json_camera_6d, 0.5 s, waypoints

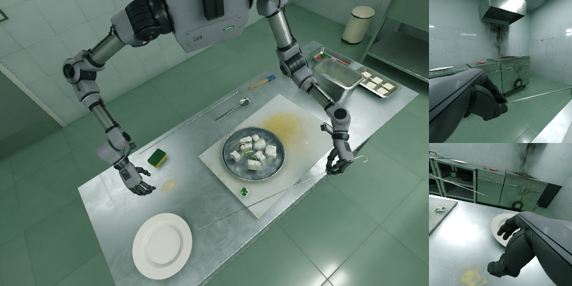R -287 172 989, 45 37 81, 36 76 -55, 59, tips 15 10 124, 24 84 126, 5 84 125, -14 84 122, -36 84 110. L 485 119 937, -36 84 41, -31 -52 80, 0, tips 15 -39 124, 21 -50 125, 5 -47 124, -12 -43 56, -28 -41 51. Base. Camera 1061, -11 -54 -83
{"right": {"position": [-0.287, 0.172, 0.989], "rotation": [0.818, -0.537, -0.206, 0.359, 0.757, -0.546], "gripper": 0.059, "thumb": [0.015, 0.010, 0.124], "index": [0.024, 0.084, 0.126], "middle": [0.005, 0.084, 0.125], "ring": [-0.014, 0.084, 0.122], "little": [-0.036, 0.084, 0.110]}, "left": {"position": [0.485, 0.119, 0.937], "rotation": [-0.880, -0.163, -0.446, -0.305, -0.524, 0.795], "gripper": 0.000, "thumb": [0.015, -0.039, 0.124], "index": [0.021, -0.050, 0.125], "middle": [0.005, -0.047, 0.124], "ring": [-0.012, -0.043, 0.056], "little": [-0.028, -0.041, 0.051]}, "base": [0.000, 0.000, 0.000]}

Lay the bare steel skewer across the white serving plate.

{"right": {"position": [-0.287, 0.171, 0.990], "rotation": [0.819, -0.536, -0.205, 0.359, 0.757, -0.545], "gripper": 0.059, "thumb": [0.015, 0.009, 0.124], "index": [0.024, 0.084, 0.126], "middle": [0.005, 0.084, 0.125], "ring": [-0.014, 0.084, 0.122], "little": [-0.036, 0.084, 0.110]}, "left": {"position": [0.484, 0.118, 0.937], "rotation": [-0.878, -0.167, -0.449, -0.307, -0.523, 0.795], "gripper": 0.000, "thumb": [0.018, -0.053, 0.119], "index": [0.021, -0.047, 0.124], "middle": [0.005, -0.047, 0.124], "ring": [-0.012, -0.043, 0.056], "little": [-0.028, -0.040, 0.051]}, "base": [0.044, -0.150, -0.118]}
